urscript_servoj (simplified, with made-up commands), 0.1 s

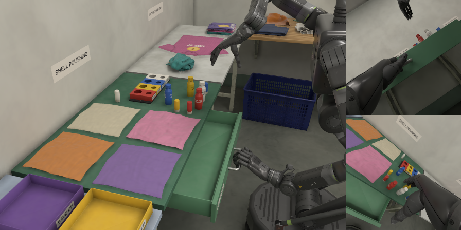R joints 121 16 -105 113 -106 78 -80, 437 14 1019, 0 0 -100, 100 0 0, 96, tips 15 -12 123, 21 106 124, 4 106 125, -13 107 122, -28 104 102. L joints -25 35 -24 85 33 50 -8, 319 260 664, 83 -22 -51, -50 12 -86, 0, tips 64 -96 79, 24 -80 105, 4 -84 111, -13 -79 105, -31 -68 91. Torso joints 270. Base. Camera 238 1397 1553, 27 -82 -50, -95 -30 -1
right: servoj([2.1051, 0.2832, -1.8329, 1.9761, -1.8504, 1.3539, -1.3950])
right: rq_move(0)
right: set_thumb([0.015, -0.012, 0.123])
right: set_index([0.021, 0.106, 0.124])
right: set_middle([0.004, 0.106, 0.125])
right: set_ring([-0.013, 0.107, 0.122])
right: set_little([-0.028, 0.104, 0.102])
left: servoj([-0.4283, 0.6081, -0.4192, 1.4909, 0.5837, 0.8788, -0.1407])
left: rq_move(255)
left: set_thumb([0.064, -0.096, 0.079])
left: set_index([0.024, -0.080, 0.105])
left: set_middle([0.004, -0.084, 0.111])
left: set_ring([-0.013, -0.079, 0.105])
left: set_little([-0.031, -0.068, 0.091])
set_torso([0.270])
set_base([0.000, 0.000, 0.0000])

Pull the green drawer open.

right: servoj([2.1062, 0.2837, -1.8324, 1.9783, -1.8501, 1.3549, -1.3934])
left: servoj([-0.5064, 0.5920, -0.4084, 1.5027, 0.5790, 0.9540, -0.1773])
left: set_thumb([0.065, -0.096, 0.080])
left: set_index([0.023, -0.079, 0.104])
left: set_middle([0.004, -0.085, 0.112])
left: set_little([-0.031, -0.065, 0.089])
set_base([0.000, 0.000, -0.0002])
